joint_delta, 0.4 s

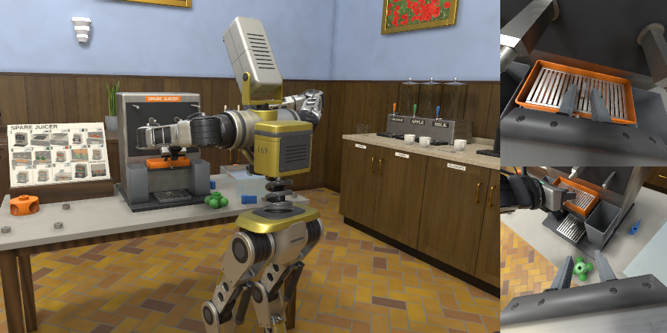R joints 118 56 -117 122 77 -45 39, 480 -143 286, 54 36 -76, 56 -83 0, 40. L joints 80 14 -91 66 39 -48 61, 688 21 200, 77 -17 -61, -22 -98 0, 26. Torso joints 402. Base. Camera -953 861 565, 76 -62 -21, -63 -78 2

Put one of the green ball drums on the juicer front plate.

L517551512614491438530500 B500500500
